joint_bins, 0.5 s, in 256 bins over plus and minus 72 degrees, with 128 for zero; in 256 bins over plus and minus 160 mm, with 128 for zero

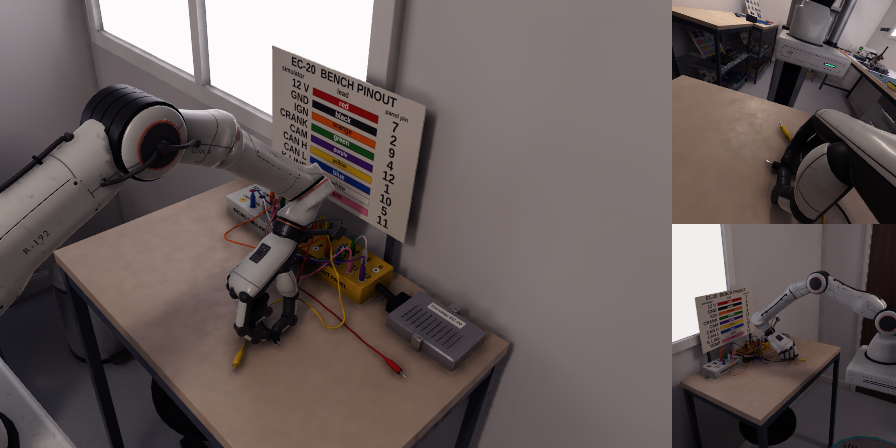R joints -3 60 70 -147 -112 60, 571 -30 -3, -8 -30 -95, -97 24 1, 0, tips 25 54 153, 26 78 155, 9 63 90, -14 59 80, -31 59 73. Torso joints 582. Base. Camera 57 -570 778, 65 51 -57, 65 -76 6

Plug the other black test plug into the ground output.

131 121 132 134 129 124 0 127 124 130 127 132 131 128 128 127 128 129 126 127 129 127 128 128 128 128
